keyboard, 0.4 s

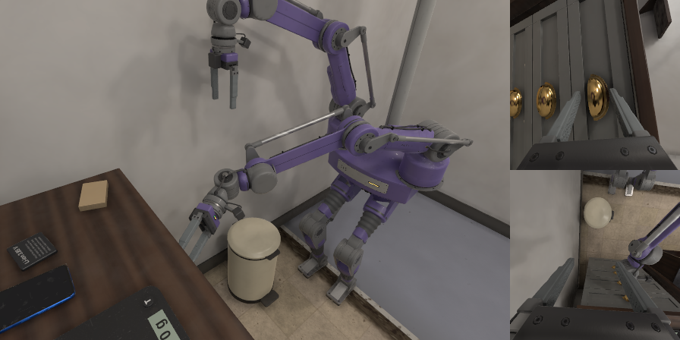R -75 308 818, 0 100 0, 65 0 -76, 80. L -137 558 430, -36 28 -89, -23 -95 -20, 56. Camera 598, 3 56 83, 100 -6 0

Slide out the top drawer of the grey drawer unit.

L> a2 f1 s3
